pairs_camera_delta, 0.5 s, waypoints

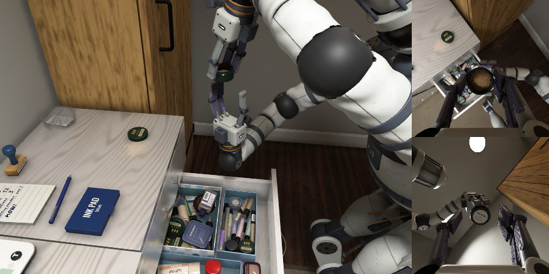R 58 -115 797, -6 -79 -61, -71 -39 58, 74. L 38 -164 740, -19 61 77, 70 -47 54, 54. Camera 812, 1 -80 -60

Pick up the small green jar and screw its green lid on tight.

R: position x=+0 y=+0 z=+0 | L: position x=+16 y=+14 z=+30 rotation rx=+0.4 ry=+0.4 rz=+0.0 grip=-6
